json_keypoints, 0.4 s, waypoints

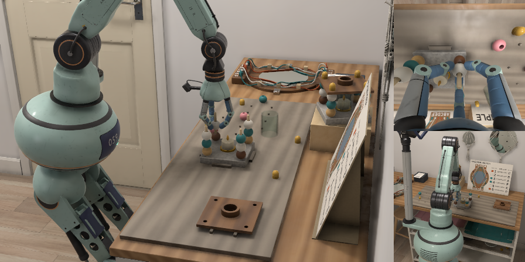R 390 48 870, -1 0 -100, 51 86 -1, 23, tips 0 -19 145, 16 9 145, -17 9 145. Base. Camera 832 -1617 1640, -26 87 -42, 96 27 -3
{"arm": {"points": [391.4, 48.2, 990.3, 379.5, 29.4, 870.4, 401.2, 66.1, 870.1], "thumb": [0.0, -19.4, 145.1], "index": [16.3, 9.3, 145.1], "middle": [-17.3, 9.4, 145.2]}, "base": [0.0, 0.0, 0.000]}

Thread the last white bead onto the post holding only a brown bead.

{"arm": {"points": [391.3, 48.2, 977.5, 383.1, 35.1, 857.6, 398.1, 60.6, 857.4], "thumb": [0.0, -20.5, 145.1], "index": [17.3, 10.4, 145.2], "middle": [-18.3, 9.5, 145.2]}}
